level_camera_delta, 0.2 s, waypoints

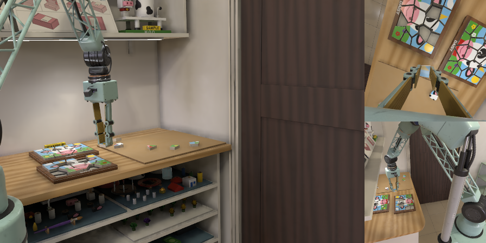R -330 346 1509, 1 100 3, -80 0 59, 32. Base. Camera 425, -1 18 98, 100 3 0

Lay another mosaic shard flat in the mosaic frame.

R430510425497528502468 B500500500
